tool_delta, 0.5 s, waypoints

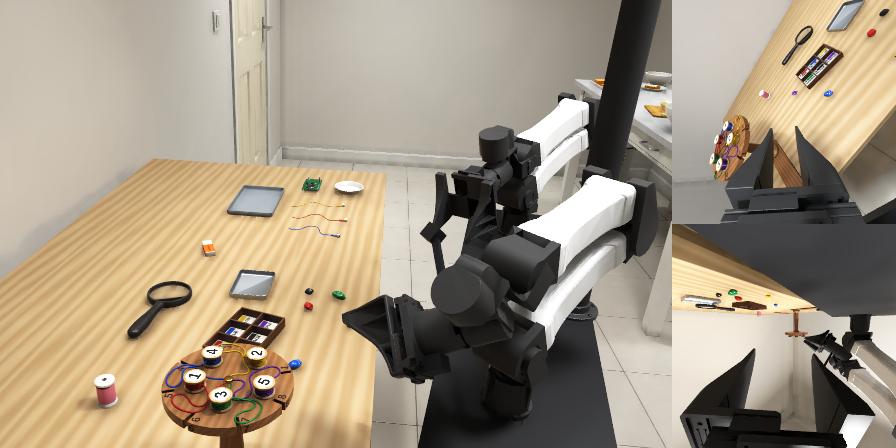R 241 478 1046, -66 27 -71, 71 -10 -70, 75. L 42 436 673, -83 49 26, 54 61 58, 29. Camera 609, 1 41 91, 100 -3 0

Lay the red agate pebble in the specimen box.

L538527531479513563500
